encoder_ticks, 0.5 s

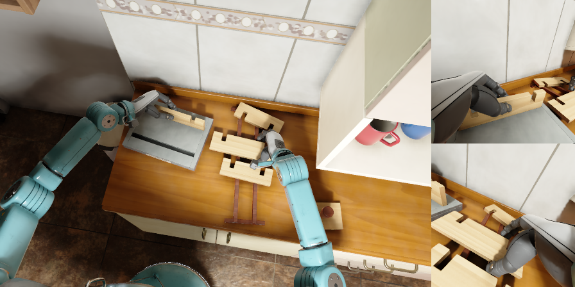R joints 45 42 -37 87 51 -58 37, 595 -265 30, 3 34 -94, 100 -8 0, 70, tips 15 4 125, 21 89 126, 4 89 126. L joints 60 17 -49 62 70 -40 26, 654 28 73, -2 -69 -73, -99 13 -10, 8, tips 14 -38 125, 21 -62 127, 2 -61 128. Torso joints 346. Base. Camera 202 -178 1044, 36 5 -93, 16 -99 1
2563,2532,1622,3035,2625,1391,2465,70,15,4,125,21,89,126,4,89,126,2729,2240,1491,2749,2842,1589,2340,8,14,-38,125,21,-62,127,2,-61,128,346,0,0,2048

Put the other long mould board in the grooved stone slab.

2561,2531,1622,3035,2623,1394,2465,63,15,9,125,21,86,126,4,84,126,2727,2238,1492,2746,2844,1591,2335,0,13,-38,125,21,-61,127,2,-60,128,346,0,0,2048
